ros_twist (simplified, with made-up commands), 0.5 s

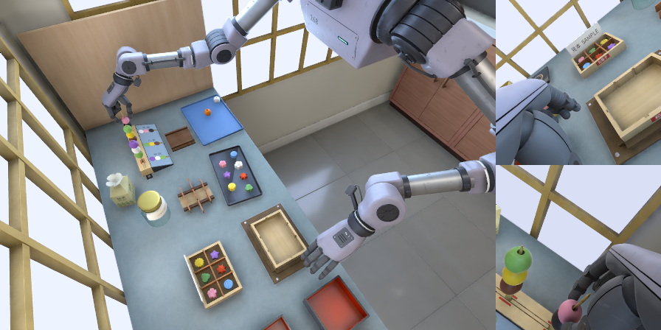R 673 -370 916, -1 12 -99, 100 9 0, 14, tips 15 25 124, 22 62 125, 5 45 63, -12 43 56, -28 41 51. L 307 399 906, 0 0 -100, -100 0 0, 96, tips 15 12 123, 26 -105 124, 5 -106 125, -16 -106 122, -40 -102 103. Base. Camera 598 536 1654, -26 -53 -81, -88 47 -2

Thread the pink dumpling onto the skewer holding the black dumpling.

right_twist: {linear: {x: 0.000, y: 0.000, z: -0.002}, angular: {x: 0.01, y: 0.02, z: 0.02}}
right_gripper: {position: 0.016}
right_thumb: {thumb_x: -0.004, thumb_y: -0.025, thumb_z: 0.004}
right_index: {index_x: 0.002, index_y: 0.023, index_z: 0.006}
right_middle: {middle_x: 0.000, middle_y: 0.000, middle_z: 0.000}
right_ring: {ring_x: 0.000, ring_y: 0.000, ring_z: 0.000}
right_little: {little_x: 0.000, little_y: 0.000, little_z: 0.000}
left_twist: {linear: {x: 0.000, y: 0.000, z: 0.000}, angular: {x: 0.00, y: 0.00, z: 0.00}}
left_gripper: {position: 0.096}
left_thumb: {thumb_x: 0.000, thumb_y: 0.000, thumb_z: 0.000}
left_index: {index_x: 0.000, index_y: 0.000, index_z: 0.000}
left_middle: {middle_x: 0.000, middle_y: 0.000, middle_z: 0.000}
left_ring: {ring_x: 0.000, ring_y: 0.000, ring_z: 0.000}
left_little: {little_x: 0.000, little_y: 0.000, little_z: 0.000}
cmd_vel: {linear: {x: 0.000, y: 0.000}, angular: {z: 0.000}}
